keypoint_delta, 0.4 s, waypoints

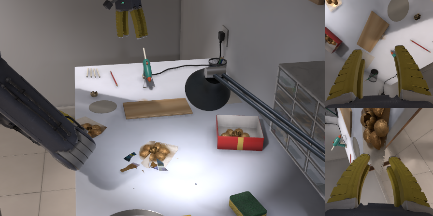R -348 806 1374, 57 57 59, -39 82 -42, 46. L -111 523 1579, 12 99 -13, -75 17 63, 77. Camera 805, 0 47 88, 100 0 0

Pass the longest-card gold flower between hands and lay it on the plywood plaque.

R503490502486524487520456524 L445542497560486402536478530
